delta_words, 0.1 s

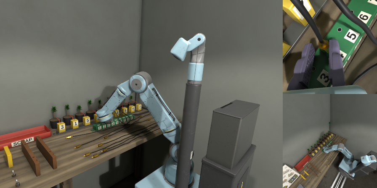R -195 462 1140, 6 49 87, 100 0 -7, 24. Base. Camera 510, 1 23 97, 100 -5 0

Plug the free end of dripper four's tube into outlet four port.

R right 2 up 15 near 16 B500500500
